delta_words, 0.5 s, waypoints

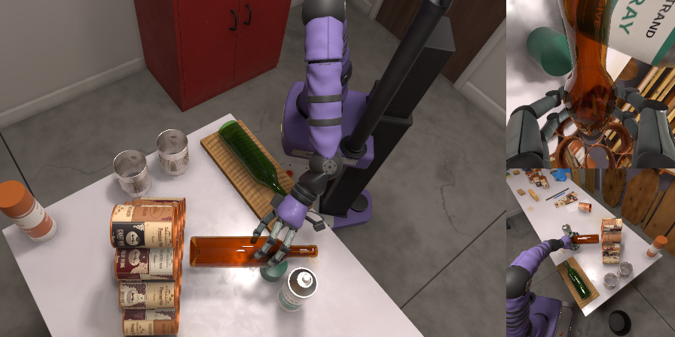R 112 882 307, -51 60 -62, 3 -71 -71, 63, tips 19 -40 146, 18 39 146, -18 39 146, -18 -40 146. Camera 1000, 9 85 51, 99 -10 0

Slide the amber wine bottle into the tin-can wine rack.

R left 26 up 3 away 4 tipaway 0 close 15t500535490i501449479m501448478r501554477
